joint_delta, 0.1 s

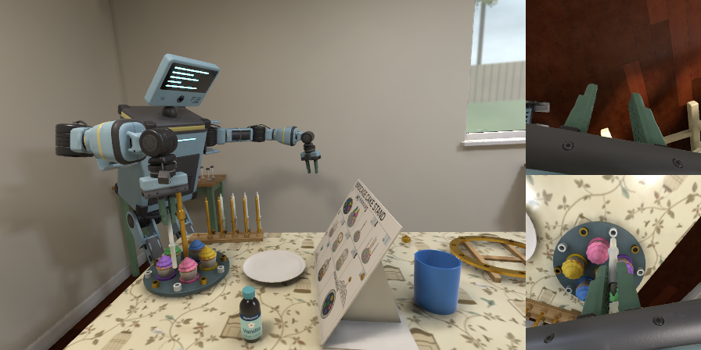R joints 125 45 -105 69 -80 88 40, 597 -381 227, -3 1 -100, -31 -95 0, 10. L joints 106 79 -89 62 88 -77 -107, 448 708 152, 8 9 -99, 100 -1 8, 40. Torso joints 433. Base. Camera 1247 -778 470, -61 77 -19, 79 61 -6

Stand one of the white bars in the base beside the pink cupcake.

R467502497503488465501490 B500500500
